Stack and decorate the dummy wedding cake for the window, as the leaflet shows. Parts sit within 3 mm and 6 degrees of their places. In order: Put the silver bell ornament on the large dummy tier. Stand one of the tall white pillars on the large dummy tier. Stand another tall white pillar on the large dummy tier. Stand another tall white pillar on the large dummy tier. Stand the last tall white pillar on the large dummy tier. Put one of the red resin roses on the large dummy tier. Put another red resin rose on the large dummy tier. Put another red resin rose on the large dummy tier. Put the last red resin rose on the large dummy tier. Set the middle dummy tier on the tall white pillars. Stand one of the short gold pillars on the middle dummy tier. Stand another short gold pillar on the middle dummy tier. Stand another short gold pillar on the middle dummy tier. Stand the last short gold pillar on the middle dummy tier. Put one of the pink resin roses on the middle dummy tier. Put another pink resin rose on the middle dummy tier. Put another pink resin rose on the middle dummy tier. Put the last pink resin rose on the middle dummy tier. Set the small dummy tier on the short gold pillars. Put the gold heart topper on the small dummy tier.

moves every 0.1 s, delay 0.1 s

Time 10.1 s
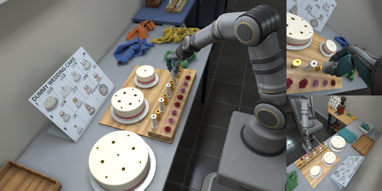C545 R514674455500600501434499575018t513518604i520549606m505550605e567581384

R459499438499483500500
R460499439499483500500
R460501439499484500500
R459502438500484500500
R459504438500484500500
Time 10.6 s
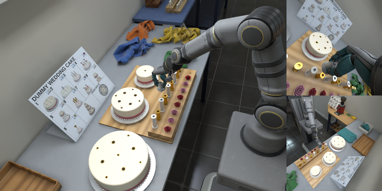C545 R497674431500600501419500559018t513518604i520549606m505550605e565579376

R459505438500484500500
R460506439500484500500
R460506439499484500500
R460506439499484500500
R459506438499484500500
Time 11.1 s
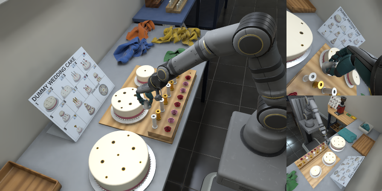C545 R481676410500600501409500541018t513518604i520549606m505550605e561580372

R460507438500483500500
R460507438500484501500
R460506439500484501500
R460506439500484501500
R462507443500485500500
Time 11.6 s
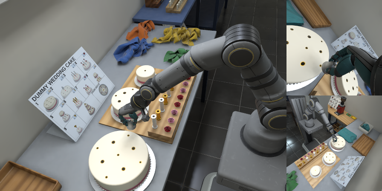C545 R464679386500600501402500520018t513518604i520549606m505550605e552584367

R466508448500486500500
R472511458500489500500
R480514469500492501500t501515497m500494497
R488515482499495501500
R494513491
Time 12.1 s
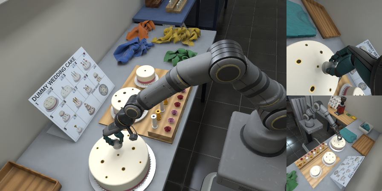C545 R452684368500600501400500504018t513518604i520549606m505550605e542591362

R498510498
R500507500
R500505501
hold
hold
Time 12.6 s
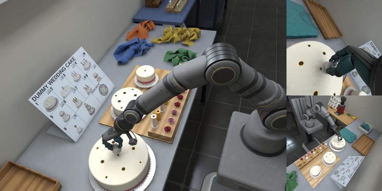C545 R451687366499600500400499502018t512518604i520548606m505550605e540594363

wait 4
R501499501
hold
hold
hold
R501503500498500500500
R501505498495500500500
R500507498
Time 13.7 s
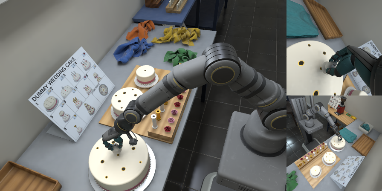C545 R451688366499600498400499502018t512518604i520548606m505550605e540594364

R500507499
R500511500498500500500
R500515500
R501519501
R501522501
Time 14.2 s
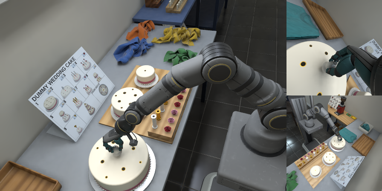C545 R450690365498600495400499503018t512518604i520548606m505550605e539595367

hold
R502518502
hold
hold
hold
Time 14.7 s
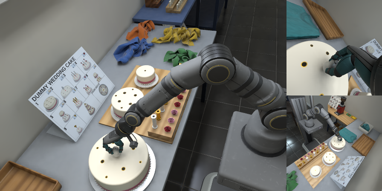C545 R450692365498600495400498503021t515517604i520548606m505552605e537597367

hold
hold
hold
hold
hold
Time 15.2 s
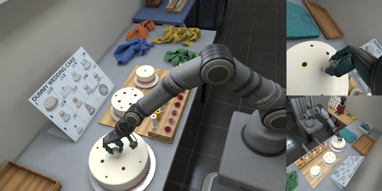C545 R450692365498600495400498503021t515517604i520548606m505552605e537597367

hold
hold
R503519503
R503522503
R503522503
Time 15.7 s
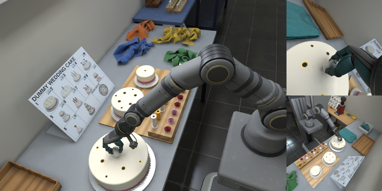C545 R450693365498600495400498503021t515516605i520548606m505553605e537597367

hold
hold
Rt501515497i499491497m500490496
hold
hold
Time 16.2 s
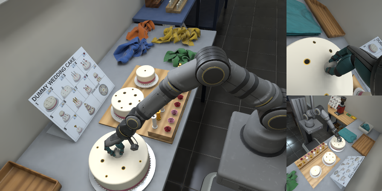C545 R450698366499600495400499503018t515519605i521546605m506553606e536599369

Rt502515496
hold
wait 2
Rt503514497m499490496
R501499501498500500500
R501492503493500502500
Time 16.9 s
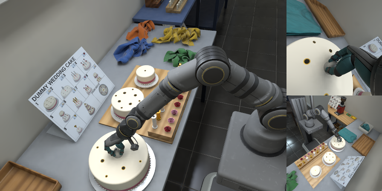C545 R450698366499600495400499502018t516519604i521546606m506553606e536599369

R501486503489500503500
R500482504488500504500
R500484503490500503500
Rt501510498i498494498m499493498
R500497501496500501500
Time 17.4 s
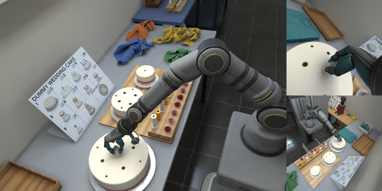C545 R450693366495599484400495503017t517519605i521546605m506552605e539599379

R500502501
R500507501
R500513501
R500517501
R500518501
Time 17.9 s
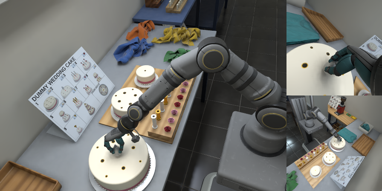C545 R450694366494598481400494503017t518519605i521546606m505551606e539600382

R501514500
R501509501t500512497
Rt499514497
R501507501t499515496i498493497m500493497
hold
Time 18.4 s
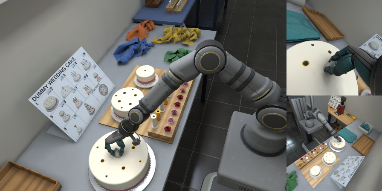C545 R450698366493598481400493503017t519518605i521545605m505551605e538603384

hold
R501506501500499499500t499509499i499496499m500496499
Rt500501500i500499500m500499500
Rt500499500i500501500m500501500
R501505501t500499500i500502500m500502500
Rt499498500i500502500m500502500
R501500501t499497500i500503500m500502500
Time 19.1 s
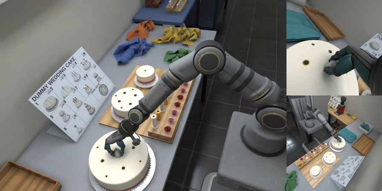C545 R450699366494598481400494502022t520516604i521548606m505554605e538603384

R501487501t496493500i500512500m500509500
R501472502t494491500i499520499m500512500
R505458506501501500500t494495500i499515499m500509500
R511454512502503499500t496501500i499506499m500503500
R523464525503507498500t498505500
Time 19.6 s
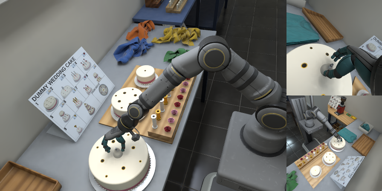C545 R451690367494598481400494503044t514509605i520565605m505565605e540599382

R533476536504510498500t499506500m500499500
R542490547506513497500
R546499551506514497500i500499501
R547504553507515497500
R548506553507515497500
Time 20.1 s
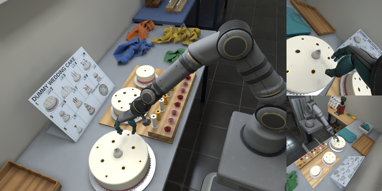C545 R465683382495599489402497517037t513515605i520564605m505564605e552587379

R548506553507515496500
R547507552506514496500
R542512547506513497500
R536519541505511497500
R525532529504508498500e495509520
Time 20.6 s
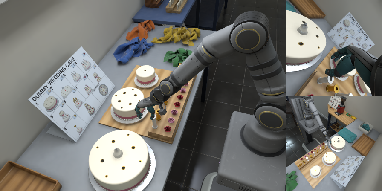C545 R484686402498600498407499536036t513515605i520564606m505564605e561582379

R515542517
R507543508
R503537503t500502500i500496500m500498500
R501526501500501500500t500505500i500495500m500495500
R500517501
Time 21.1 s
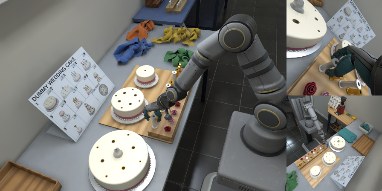C545 R490701408499600501409499541034t513516605i520562606m505563605e557588388

R500509501t500502500m500499500
Rt500507499i500496499m500498499
R500502500t500501500i500499500m500499500
Ri500501500
hold
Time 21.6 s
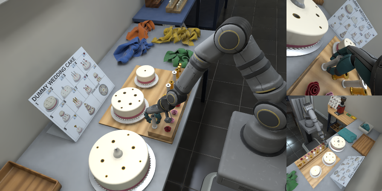C545 R490705408499600500409499542024t513522604i520557605m505559605e555591391

Ri500501500
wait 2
R501499499
R501499497t500503500i500496500m500498500
Rt500505500i500494500m500496500
R501500498t500505500i500494500m500495500
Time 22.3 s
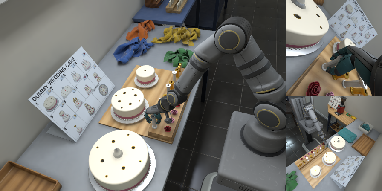C545 R490705407499600500409499542021t513522605i520556606m505557605e555591391

Rt500505500i500494500m500495500
Rt500504500i500494500m500495500
Ri500494500m500495500
Rt500499499i500499499m500495500
Rt500505499i499497499m500499500
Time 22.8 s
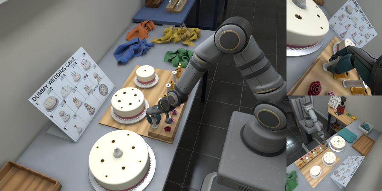C545 R490705407499600500409499542013t513524605i521549606m505551606e555591391

Rt501511497i499495498m500498498
Rt501513496
R500497500t501511497m500497498
R500484500i498494498m500496498
R499468499m499495498
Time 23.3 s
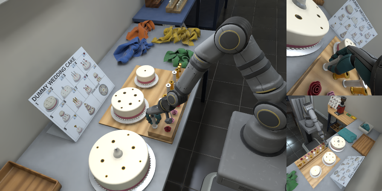C545 R490704407499600500409499542011t512527604i521549606m506552605e555591390

R493453494500498500500
R485445487500496500500
R473446476500493500500
R463451466500491500500t502511497
R455457458500489500500
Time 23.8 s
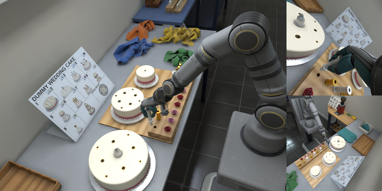C545 R483684401500600501407499536011t512527604i520549606m505551605e559581374

R451461455500488500500i499493498
R449466453500488500500t502511497m500495498
R448471452500487500500t502512497
R448475451500487500500
R447479451500487500500t502512496
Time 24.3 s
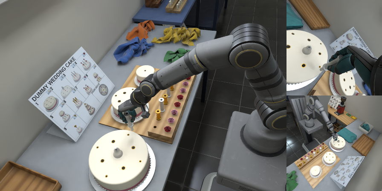C545 R462671383500600501402500520010t513527605i520549606m505551605e553583361

R447487451500487500500i498492497
R448498452500487500500
R452513456500488501500t502513496m500494498
R458525462500490501500
R468530471500492501500
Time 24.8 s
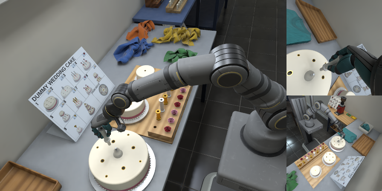C545 R443670367500600501400500504010t513527604i520549606m505551605e542591357

R478529481
R488524490499497501500
R495518496
R499511499
R500505501
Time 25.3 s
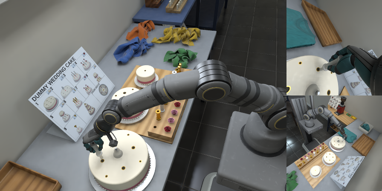C545 R436680360500600501400500498010t513527604i520549606m505551605e533601357

hold
hold
R500500501
hold
R501501500499500501500
R502504500498500502500
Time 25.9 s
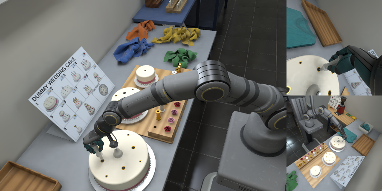C545 R436682360499600500400499498010t513527604i520549606m505551605e533602357

R502507500497500503500
R502511500
R501515501
R501521501
R500524501
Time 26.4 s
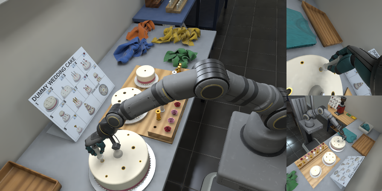C545 R436685360497600498400497498010t513527604i520549606m505551605e533602359

R500522501
R500517501
hold
hold
hold
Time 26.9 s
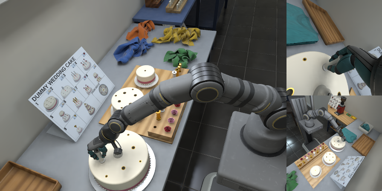C545 R436692360497600498400497498010t513527604i520549606m505551605e530606360

Rt501510497i499494498m500496498
R500500501500499500500t500504499i500498499m500499499
Rt500499500i500501500m500501500
R500500501500500500500t500499500i500502500m500501500
R500499501t500498500i499502500m500502500
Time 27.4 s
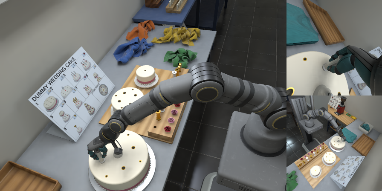C545 R436693360497600498400497498013t512525605i520550606m505552605e530606360

R501496501500500500500t500498500i500502500m500503500
R501483501t500495500i500507500m500506500
R501467501t500490500i500513500m500511501
R503452504500501500500t500492500
R508447509500502500500m500505500
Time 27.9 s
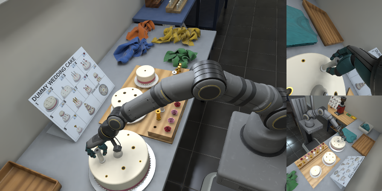C545 R436687360497600498400496498029t512518605i520560606m505561605e532604360

R519456523500506499500i500502500e524470498
R531472537500510499500e527469502
R540489548500513499500
R546501554500514499500
R548508557500515499500
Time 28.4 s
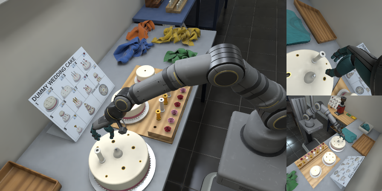C545 R446674371497600498400497508036t512515605i520564606m505563605e541592360

R549511558500515499500
R549512558501516499500
R549512558501516499500
R549512558501516499500
R549512559500515499500
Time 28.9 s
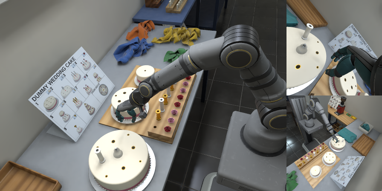C545 R468679396497600500405498531036t512515605i520564606m505563605e553584368

R549513559500515499500
R549513558500515498500
R549512558501516498500
R548513557501516499500
R545516554500515499500
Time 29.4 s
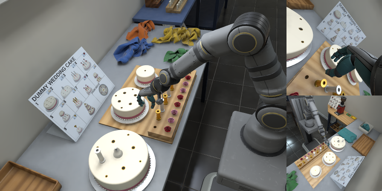C545 R486683416499600500413499549036t512515605i520564606m505563605e559582376

R540522548500513499500
R529533535500509499500
R518543522
R509544510
R503539504t501504500i500496500m501497500
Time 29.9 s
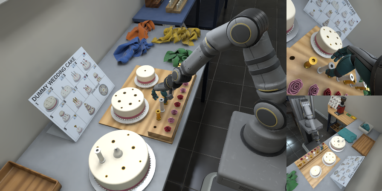C545 R500695431500600500421500561036t512515605i520564606m505563605e563585389

R501528501t501503500i500498500m501499500
R500518500t501508499i500496499m500497499
R500510500t500501500i500498500m500499500
Rt500504499i500496499m500497499
R500502500500501500500t500499500i500499500m500499500
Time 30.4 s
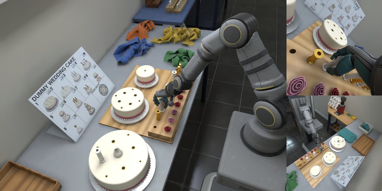C545 R500704431500600500421500561027t513520604i520560605m505561605e561592398

Rt500502500i500499500e502501503
Rt500507499i500497500m500498500
Rt499500500i500499500m500500501
Rt500497500i500501500m500499500
Rt500496501
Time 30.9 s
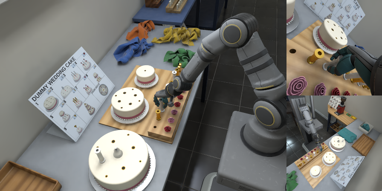C545 R500705431500600501421500562023t513523604i520557605m505559605e562592399

hold
Rt500504500i500496500m500496500
Rt500505500
Rt500505500i500495500m500496500
Rt500504500i500495500m500496500
Rt500504500i500495500m500496500
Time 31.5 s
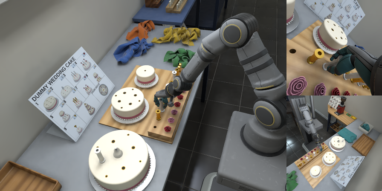C545 R500705431500600501421500562016t513525604i520554605m505554605e562592399

Rt500504500i500495500m500496500
Rt500499500i500499500m500498500
Rt500505498i499498499
Rt501511496i499496498m500497498
Rt501515495i499494498m500495498
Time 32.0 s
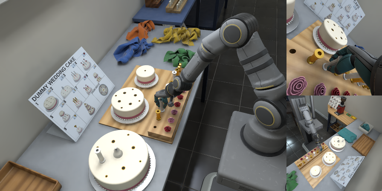C545 R500705431500600501421500562012t513526604i520551605m505552605e562592399

R500491500
R500475500i499493498m499494498
R498457498500499500500t501512496m499494497
R494443494500498500500
R486437487500496500500
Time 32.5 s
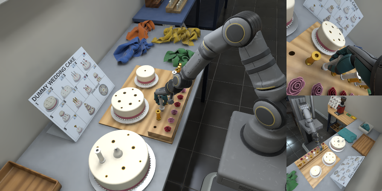C545 R500697431500600501421499561010t513528604i520550605m505551605e563586391

R476437477500493500500
R465447467500490501500
R456463459500488501500
R450480453500486500500
R446492450500485499500
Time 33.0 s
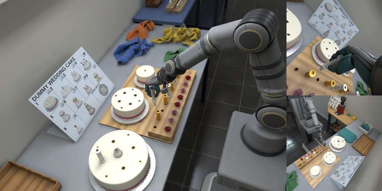C545 R490677422499600501416499554010t513528604i520550605m505551605e562580374

R445498448500484499500
R444500447500484500500
R445500447500484501500
R445501447500485501500
R447502449500485501500
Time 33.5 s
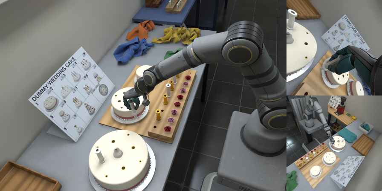C545 R468675403500600501406500534010t513528604i520550605m505551605e552584368

R450504452500486500500
R457507459499488500500
R466511469499490500500
R477514479
R488514489500496501500
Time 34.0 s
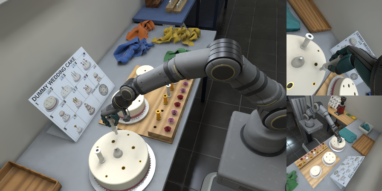C545 R448677385500600501401500517010t513528604i520550605m505551605e541593364

R495512496
hold
hold
hold
hold
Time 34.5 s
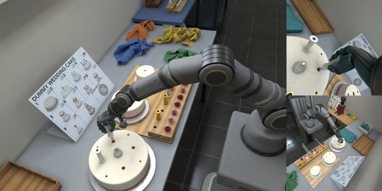C545 R445681382499600501401499513010t513528604i520550605m505551605e538596365

R502503500499500502500
R503506500498500504500
R503509500
R501512501
R501518501499500501500
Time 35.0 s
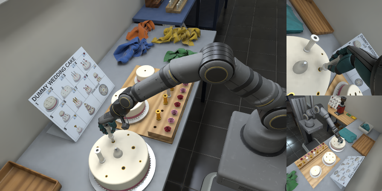C545 R445684382496600499401496513010t513528604i520550605m505551605e538596367

R500523501t502512497
R500523501
R500520500
R500513500
hold
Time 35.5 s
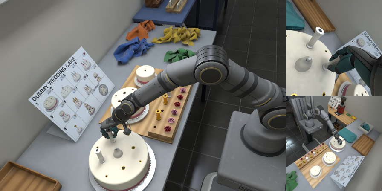C545 R445692382496600499401496513010t513528604i520550605m505551605e536599370

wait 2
Rt501509497i499494498m500496499
R500500501t500503499i500498499m500499499
Rt500499500i500501500m500501500
Rt500499500i500502500m500501500
R500499501t500498500i500502500m500502500
R500496501500499500500t500498500i500502500m500503500
R501484501t500494500i500506500m500506500
R501469501t500490500i500511500m500511500
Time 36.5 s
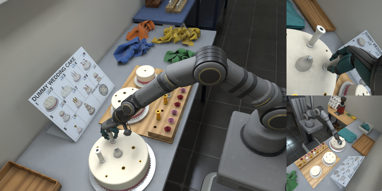C545 R445693382496600499401496513016t513525605i521553605m505554605e535600370

R501455500m500508501
R503449503500501500500i499506500
R513456516500505500500m500501500
R526470532500509499500
R537486545500512499500
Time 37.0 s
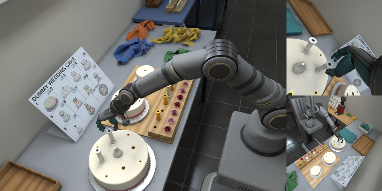C545 R447676384495600499401496515035t513515604i520564605m505563605e543591367

R543498552500514499500
R545505555500515499500
R545509555500516499500
R545510555500516499500
R545511555500516499500
